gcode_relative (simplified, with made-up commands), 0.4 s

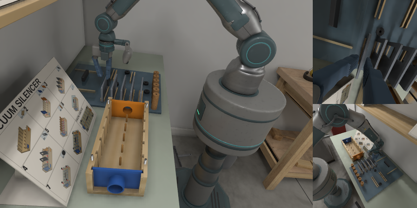R 632 -28 123, 0 0 -100, -99 -12 0, 17. Base. Camera 353 820 621, 2 -81 -58, -98 -12 14

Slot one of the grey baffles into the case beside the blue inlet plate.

G91 G1 X2.0 Y-0.4 Z-38.0
